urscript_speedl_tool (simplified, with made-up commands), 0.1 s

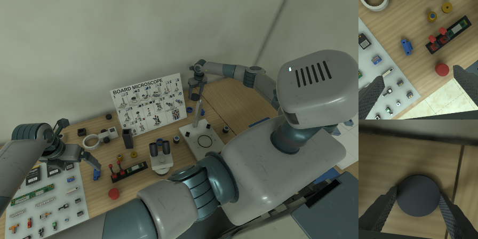R 186 894 976, 0 100 1, 90 0 43, 77. L -335 674 293, 8 99 12, 100 -8 0, 128. Base. Camera 909, 6 77 64, 100 -8 0

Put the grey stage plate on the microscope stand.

right: speedl(in_tool([0.000, 0.000, 0.000, 0.00, 0.00, 0.00]), a=5)
right: rq_move(121)
left: speedl(in_tool([0.003, -0.033, 0.137, -0.11, -0.05, 0.66]), a=5)
left: rq_move(0)
set_base([0.000, 0.000, 0.00])
